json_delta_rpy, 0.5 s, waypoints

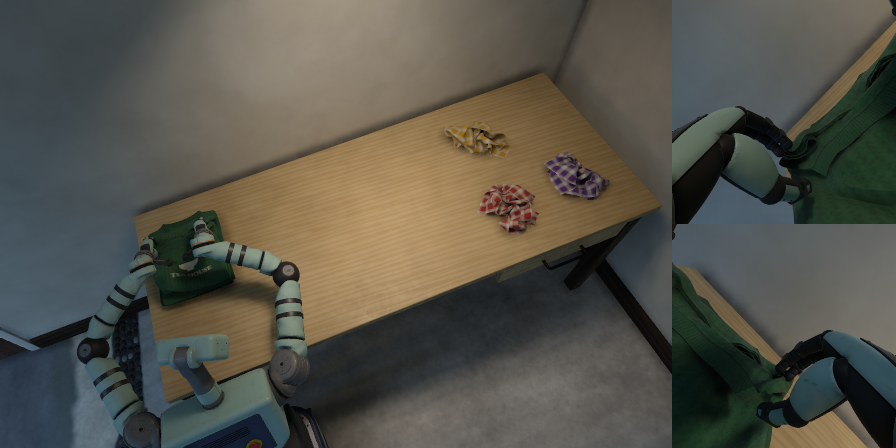R 772 -109 909, 30 -1 -95, 95 -4 30, 36, tips 12 15 105, 18 63 105, 3 64 105. L 779 76 909, 30 -1 -95, -95 4 -30, 37, tips 13 -15 104, 18 -64 105, 4 -64 105. Base. Camera -265 -349 2394, 50 -12 -86, -39 -92 -9

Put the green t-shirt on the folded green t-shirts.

{"right": {"position": {"x": -5.3, "y": 10.0, "z": -37.9}, "rotation": {"roll": -0.1, "pitch": -3.5, "yaw": 0.4}, "grip": 0.22, "thumb": {"thumb_x": 0.3, "thumb_y": 9.9, "thumb_z": -0.3}, "index": {"index_x": 0.0, "index_y": -10.0, "index_z": -0.2}, "middle": {"middle_x": 0.0, "middle_y": -10.0, "middle_z": -0.2}}, "left": {"position": {"x": -5.4, "y": -9.8, "z": -38.1}, "rotation": {"roll": -0.2, "pitch": -3.7, "yaw": 0.1}, "grip": 0.22, "thumb": {"thumb_x": 0.1, "thumb_y": -10.1, "thumb_z": -0.1}, "index": {"index_x": 0.0, "index_y": 9.9, "index_z": -0.2}, "middle": {"middle_x": 0.0, "middle_y": 10.4, "middle_z": -0.2}}, "base": {"forward": 0.0, "left": 0.1, "turn_left": 0.0}}
